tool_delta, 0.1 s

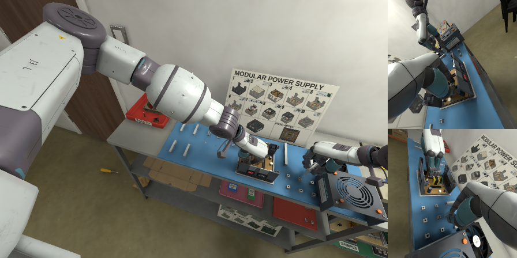R 451 579 315, -1 100 0, -52 0 86, 0, tips 23 45 153, 24 74 155, 9 56 78. L 230 603 363, 10 99 13, -98 7 19, 0, tips 20 -45 153, 24 -73 155, 9 -56 78. Base. Head 14 48. Camera 1518, 0 75 67, 100 0 0

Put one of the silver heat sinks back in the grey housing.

R500499500t501507498i501493498m500500500 L499500501498512498500t504486496i502514495m500500500 B500500500
